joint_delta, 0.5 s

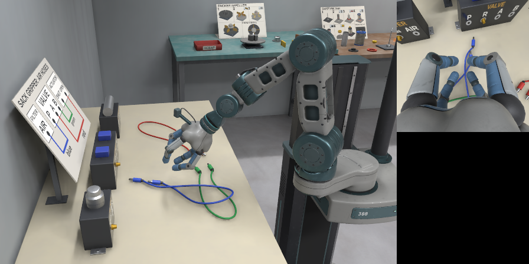R joints 70 62 3 135 -19 3 114, -77 -541 123, -15 -66 -74, -57 67 -48, 34, tips 0 -27 158, 27 0 157, 0 27 158, -27 0 158. Torso joints 583. Base. Camera 970 -611 747, -88 13 -45, 15 99 0

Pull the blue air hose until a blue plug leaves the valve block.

R500501506501500494498499t500500500i500500500m500501500r500500500 T508 B500500500
